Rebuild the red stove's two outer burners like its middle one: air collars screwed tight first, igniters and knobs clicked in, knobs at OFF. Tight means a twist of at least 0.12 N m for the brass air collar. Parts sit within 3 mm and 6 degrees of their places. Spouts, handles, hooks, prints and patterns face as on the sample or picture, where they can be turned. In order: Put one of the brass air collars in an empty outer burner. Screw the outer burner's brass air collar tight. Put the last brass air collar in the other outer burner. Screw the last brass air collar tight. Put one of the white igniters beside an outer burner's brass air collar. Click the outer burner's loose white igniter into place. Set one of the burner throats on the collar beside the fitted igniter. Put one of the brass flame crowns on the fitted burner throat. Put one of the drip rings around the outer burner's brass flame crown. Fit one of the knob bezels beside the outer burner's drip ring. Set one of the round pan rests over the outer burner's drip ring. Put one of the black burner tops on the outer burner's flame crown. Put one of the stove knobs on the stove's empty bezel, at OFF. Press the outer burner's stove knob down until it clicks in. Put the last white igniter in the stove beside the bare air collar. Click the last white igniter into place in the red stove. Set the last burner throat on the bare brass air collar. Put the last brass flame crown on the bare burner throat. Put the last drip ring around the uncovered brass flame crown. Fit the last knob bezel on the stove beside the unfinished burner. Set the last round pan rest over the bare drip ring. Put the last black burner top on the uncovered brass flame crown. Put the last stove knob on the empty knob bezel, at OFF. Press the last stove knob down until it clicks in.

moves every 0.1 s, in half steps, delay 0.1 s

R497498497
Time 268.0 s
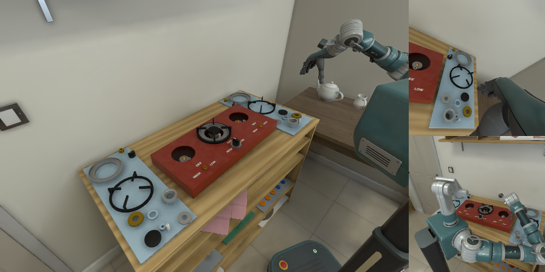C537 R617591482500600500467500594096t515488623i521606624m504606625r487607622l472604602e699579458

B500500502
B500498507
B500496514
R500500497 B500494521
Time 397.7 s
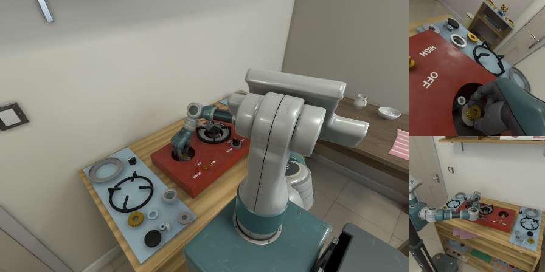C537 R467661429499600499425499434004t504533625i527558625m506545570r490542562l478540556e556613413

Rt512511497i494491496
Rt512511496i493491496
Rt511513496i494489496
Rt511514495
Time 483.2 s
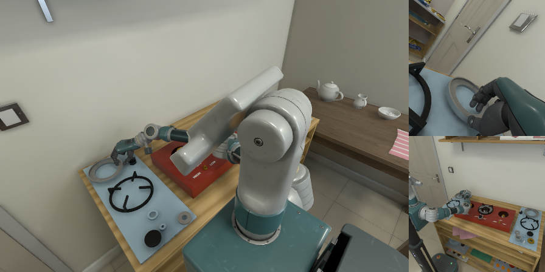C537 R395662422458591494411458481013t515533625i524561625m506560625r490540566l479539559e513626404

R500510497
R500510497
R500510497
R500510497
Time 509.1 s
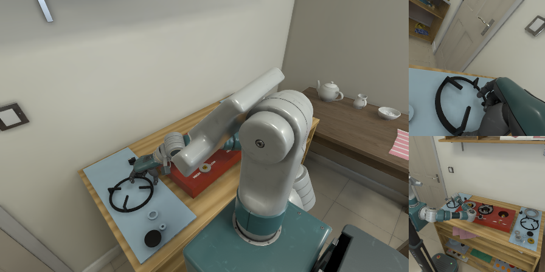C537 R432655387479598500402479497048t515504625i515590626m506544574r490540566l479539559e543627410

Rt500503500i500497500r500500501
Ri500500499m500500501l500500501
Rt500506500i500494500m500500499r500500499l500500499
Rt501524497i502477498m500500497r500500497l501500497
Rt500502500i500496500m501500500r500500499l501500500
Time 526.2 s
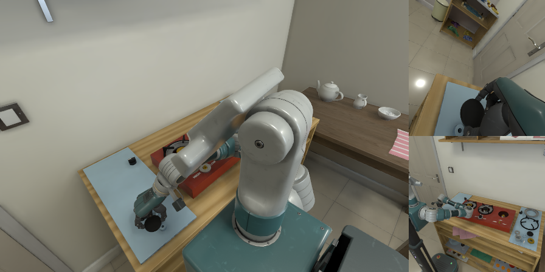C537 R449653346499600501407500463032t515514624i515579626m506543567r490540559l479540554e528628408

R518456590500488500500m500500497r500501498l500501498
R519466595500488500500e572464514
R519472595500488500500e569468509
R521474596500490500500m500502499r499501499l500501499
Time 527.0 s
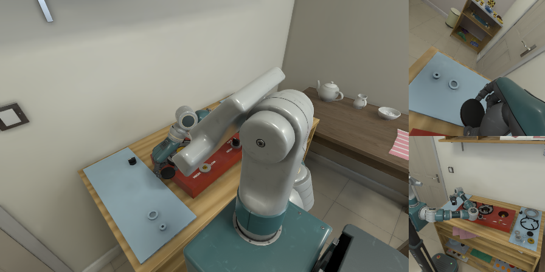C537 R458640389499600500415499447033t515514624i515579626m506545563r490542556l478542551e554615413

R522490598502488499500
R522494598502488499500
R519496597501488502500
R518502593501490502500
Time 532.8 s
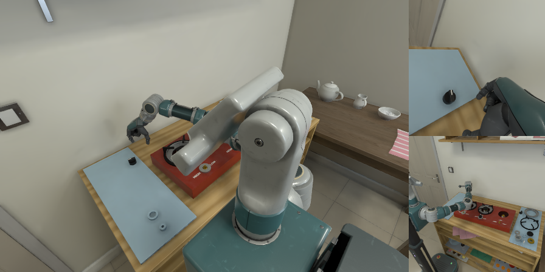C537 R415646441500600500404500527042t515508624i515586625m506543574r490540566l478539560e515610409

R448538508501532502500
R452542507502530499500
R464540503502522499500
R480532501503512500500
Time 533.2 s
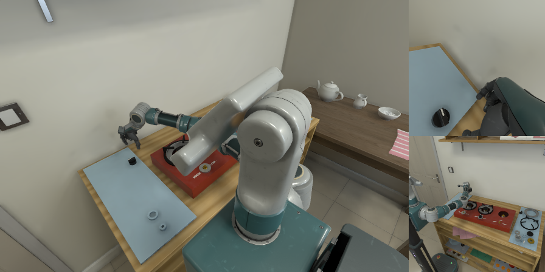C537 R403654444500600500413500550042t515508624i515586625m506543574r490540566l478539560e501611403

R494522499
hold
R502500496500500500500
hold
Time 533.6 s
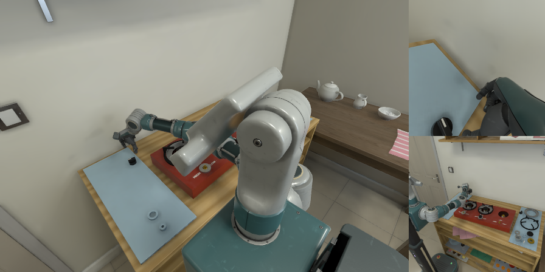C537 R400659444500600501416500554042t515508624i515586625m506543574r490540566l478539560e497613400

hold
Ri500501500m500500501
Rt500495501i502506501m500501512
Rt500488500i505513500m499515535
Rt500483499i506516499m499537547
Rt500485498i506512499m500557537
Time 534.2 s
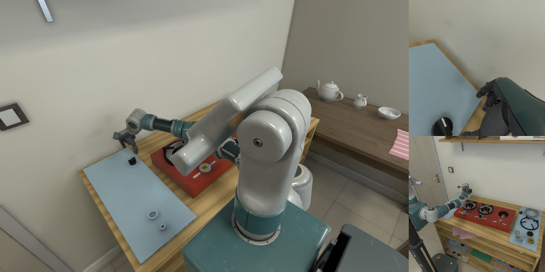C537 R400659444500600501416500554051t515503625i517592626m506545589r490540566l478539560e497613400

Ri504508499m501543518
Rm501528502
Rm501512499
hold
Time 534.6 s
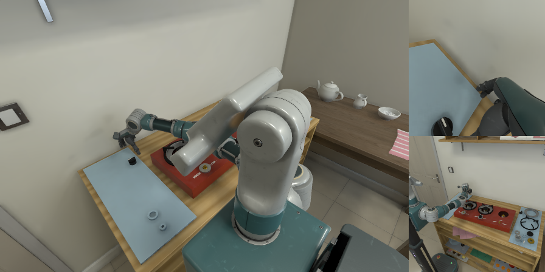C537 R400659444500600501416500554096t515488623i523605624m506599626r490540566l478539560e497613400

hold
hold
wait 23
R500486497
R500470497e496480501
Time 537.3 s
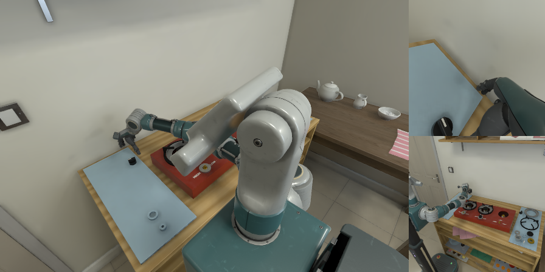C537 R400659444500600501416500554096t515488623i523606624m506606625r490540566l478539560e497613400

R502450496
R503440498
R500446497
R499462496
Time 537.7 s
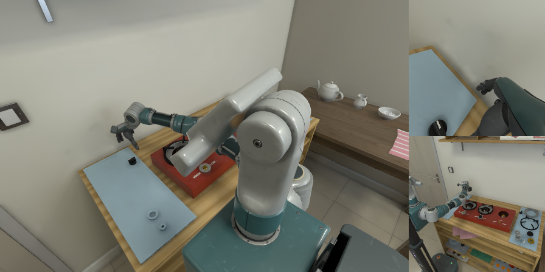C537 R400650445500600501416500554096t515488623i523606624m506606625r490540566l478539560e498608401

R501480494
hold
hold
hold
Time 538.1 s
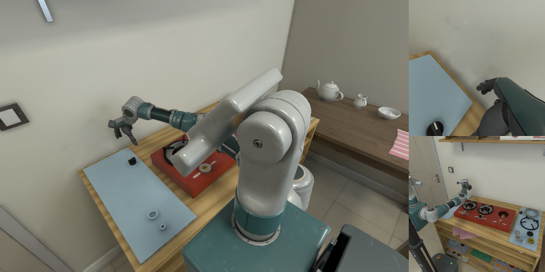C537 R400645444500600501416500554096t515488623i523606624m506606625r490540566l478539560e497605401

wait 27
R502498493t500509502i500491502m500496500
R504498486500498500500t500515502i500485502m500490500
R508500475500494500500t500515501i500485501m500488500
R513500464500490500500t500511500i500489500m500488500
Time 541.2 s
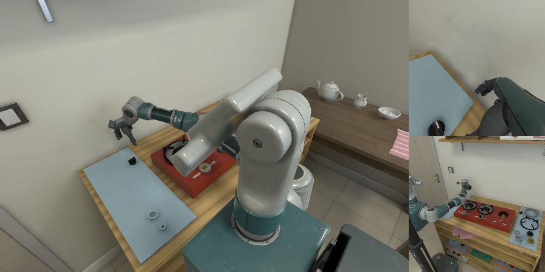C537 R400645443500600501416500553083t515498625i523594626m506599625r490540566l478539560e498606402

R513498456500488500500t500509500i500490500m500488500
R514500453500486500500t500512500i500489500m500488500
R510508458500488500500t500511500i500491500m500488500
R509520470500492500500t500503500i500496500m500495500
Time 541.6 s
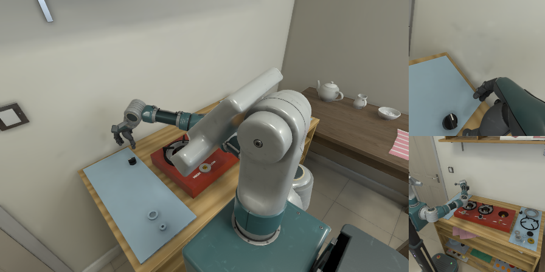C537 R403645434500600501411499545056t515512625i523581626m506584625r490540566l478539560e504608405

R506536482t500502500i500498500m500495500e507516502
R502544493i500498500m500498500e502516499
R500542497t501512498i500493499m500494499r500500498l501501498
R500536497t500500499i500499500m500499500r501500500l501500500
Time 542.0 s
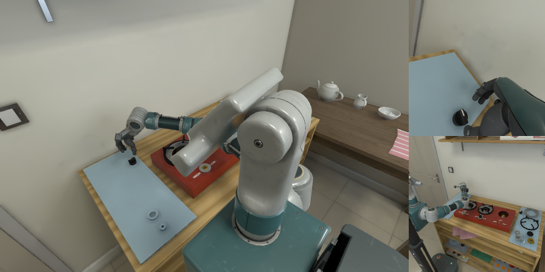C537 R404653431500600501410500543047t515515625i523577626m506578625r490540566l478539560e507612406

R500524497t500499500
R500514497r500500501l500500501
R500506497
hold
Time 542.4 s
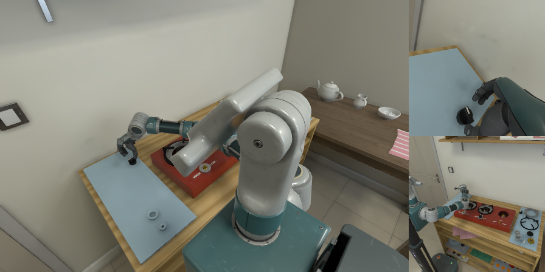C537 R404658431500600501410500543045t515516624i523576626m506577625r490540566l479539559e507615405

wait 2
R501502494
R501504494499498498500
R502508496
R500508497
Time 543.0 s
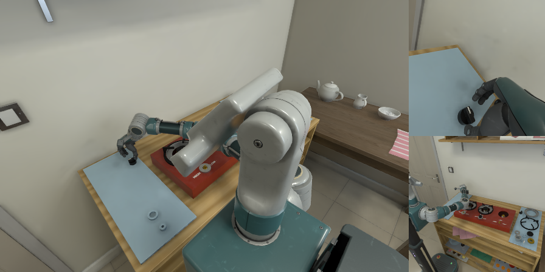C537 R404659431500600501410500543045t515516624i523576626m506577625r490540566l479539560e507615405

R500508497
R500508497
R500510497
R502510496
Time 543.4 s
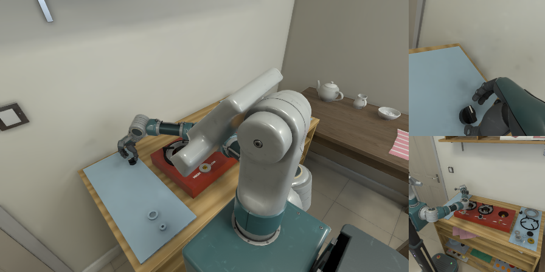C537 R404661431501600500409500542045t515516624i523576626m506577625r490540566l479539560e507616405

R502508496
R500508497
R500508497
R499508496
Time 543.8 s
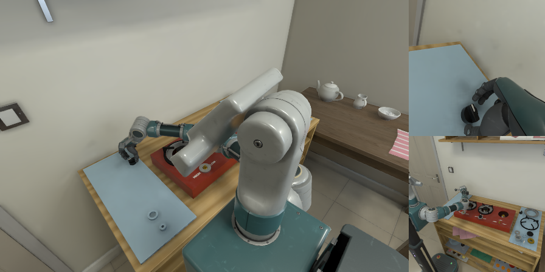C537 R404664431501600500409501542045t515516624i523576626m506577625r490540566l479539560e507617405

R500508497
R500508497
R500508497
R500506497
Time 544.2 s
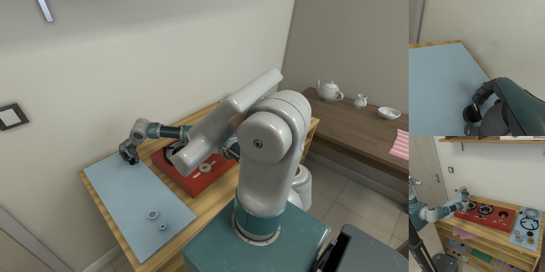C537 R404666431501600500409500542045t515516624i523576626m506577625r490540566l479539560e507618404

R502504496
hold
hold
R500498497
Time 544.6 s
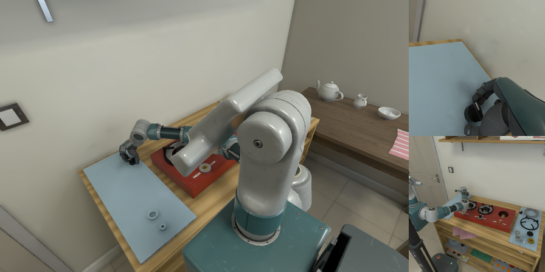C537 R404667431501600500409500542045t515516624i523576626m506577625r490540566l479539560e507619404

Rt500504500i500496500m500497500
Rt500506500i500494500m500495500
Rt500506500m500495500
Rt500505500i500494500m500495500
Rt500504500i500494500m500495500
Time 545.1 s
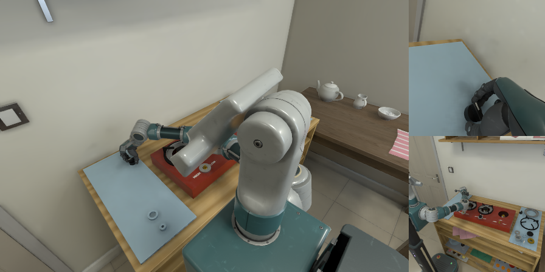C537 R404667431501600500409500542035t515522624i523571626m506572625r490540566l479539560e507619404

Rt500504500i500494500m500495500
Rt500499500i500499500m500495500
Rt500503499i500497499m500499499
Rt501509498i500495499m500498499r500500499l500500499
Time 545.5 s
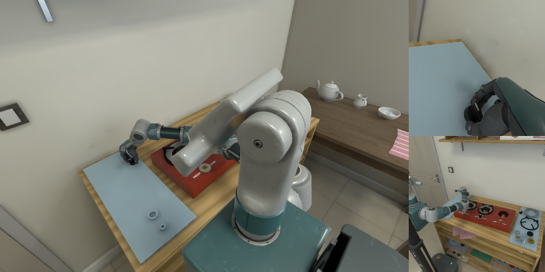C537 R404667431501600500409500542030t515522625i524567626m506568626r490540566l479539560e507619404

Rt501515497i499493498m500496498r500500497l500500497
R500496497i499493498l501500497
R500486497t501514497i499492498m500494498r500500497
R502470496500502500500r500500497l501501498
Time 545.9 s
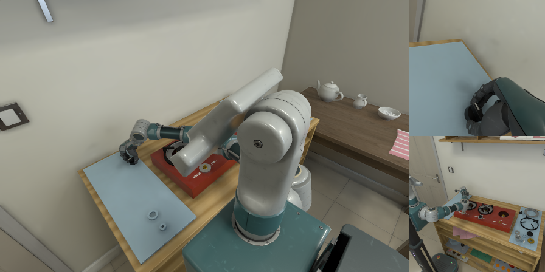C537 R404666431501600500409501542027t514525624i524566626m506568625r490540563l479539557e507619404

R515446493500510500500t502514497i499492498l500500498
R530426489500520500500r500500497l500500498e526464520
R547424483500528500500t503515497i499491498m500494498r500500497l500500498
R559430478500534500500l500501498
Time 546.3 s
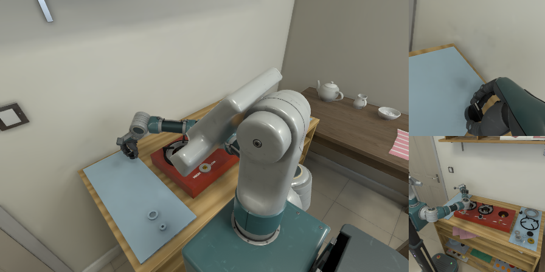C537 R408654430500600500414500552027t514525624i524566626m506568625r490540560l479539554e510614407

R571444477500538500500r500501497l500501498
R578452473502538499500
R584462471500538497500
R586468470499538498500t502515496r500501499l500501499
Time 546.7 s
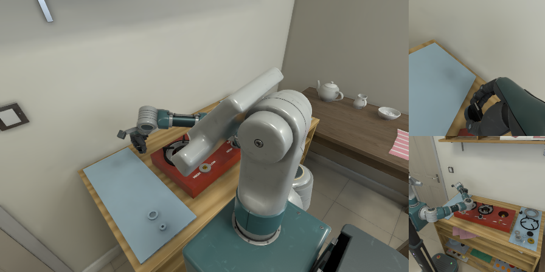C537 R424642425500600501432499573027t515525625i525566626m507568625r490541557l479541552e522609412

R586474470499536498500
R589478470499536498500e545488508
R590484469499538498500i498491497r499501499e543488506
R590488469499538498500e542492505
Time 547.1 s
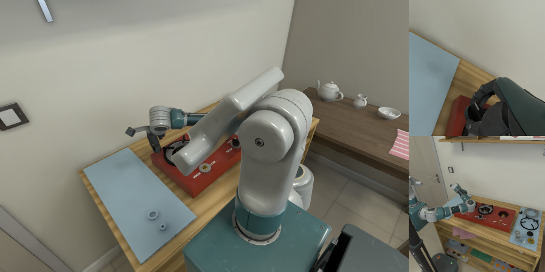C537 R444637419499600500455499589027t515525624i525566626m507568625r490541557l478541551e533607414

R590492469499538498500e544496503
R590494469499538498500e547476504
R590498469499536496500e552456504
R590502469499536496500e550450501
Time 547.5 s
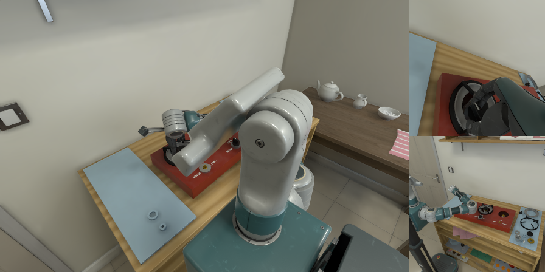C537 R463636412499600500482499598027t515525624i524566625m507568625r490542556l478542551e543604415

R590508469499538498500
R590514469499538498500
R584522471498532497500
R574528474498526497500
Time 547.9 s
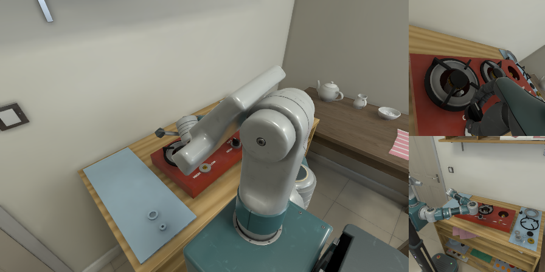C537 R483638406499600500509500600027t515525624i524566625m507568625r490542556l478542551e554599415

R549530481499516498500
R525526490
R509516495499502498500
hold
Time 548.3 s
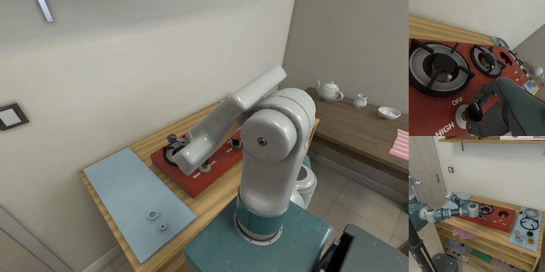C537 R492644403500600500519500598027t515525624i524566625m507568625r490542556l478542551e561598414

hold
R499498496
hold
hold
Re503488500
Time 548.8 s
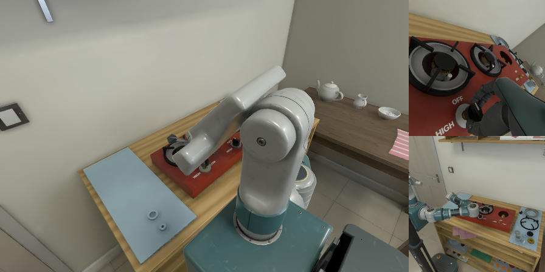C537 R492644403500600499519501598027t515525624i524566625m507568625r490542556l478542551e561599414

R499502498
R499506498
R499508498
R499508498
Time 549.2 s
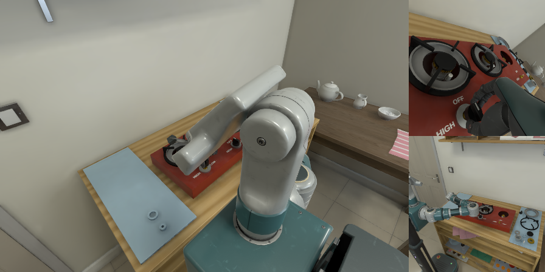C537 R492645403500600499519501598027t515525624i524566625m507568625r490542556l478542551e561598414

R499508498
R500508497
R500508497
R500508497
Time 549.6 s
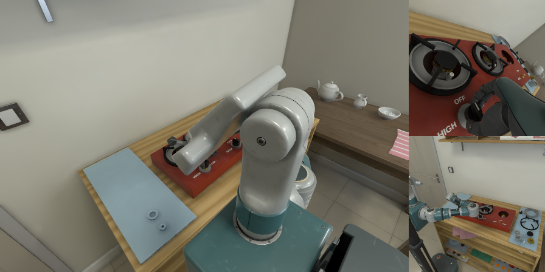C537 R492647404500600499519501598027t515525624i524566625m507568625r490542556l478542551e561598414

R500508497
R500508497
R499508496
R499506496
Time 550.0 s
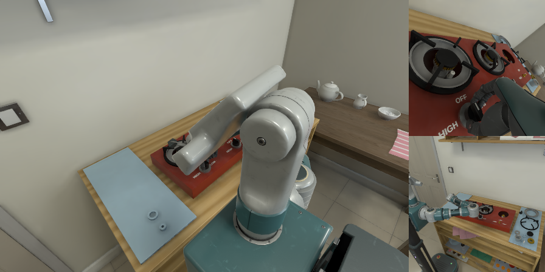C537 R492649404500600499519501598027t515525624i524566625m507568625r490542556l478542551e561599414

hold
Rt504515496r500501500
hold
hold
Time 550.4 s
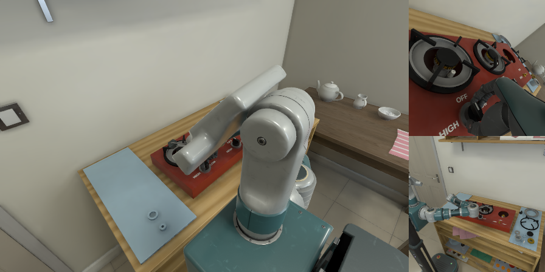C537 R492650404500600499519501598027t516525624i524566626m507568625r490542556l478542551e561600414

Rt501507499i499495499m500497499
Rt499500500i500499500m500499500r500499500
R499500498t499499500i500501500m500501500
Rt500499500i500501500m500502500
